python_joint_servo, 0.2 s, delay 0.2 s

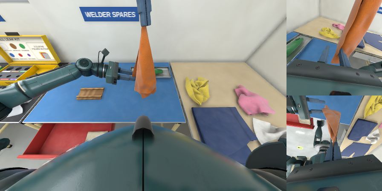R joints 136 -7 -126 48 156 -115 20, 430 -6 1258, -30 -13 -94, 42 -91 -1, 2. L joints 64 51 -74 100 136 -39 -70, 479 53 1022, 10 -95 -31, -99 -11 0, 30. Torso joints 415. Base. Head 0 52. Camera 105 0 1336, 62 0 -78, 0 -100 0
right.servo_j([2.372, -0.123, -2.191, 0.840, 2.717, -2.006, 0.353])
right.gripper.move(0.002)
left.servo_j([1.110, 0.886, -1.288, 1.750, 2.377, -0.688, -1.219])
left.gripper.move(0.030)
torso.move(0.415)
base.move(0.000, 0.000, 0.000)
head.move(0.000, 0.899)

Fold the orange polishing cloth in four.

right.servo_j([2.372, -0.123, -2.191, 0.841, 2.717, -2.004, 0.355])
right.gripper.move(0.000)
left.servo_j([1.147, 0.887, -1.343, 1.760, 2.347, -0.565, -1.155])
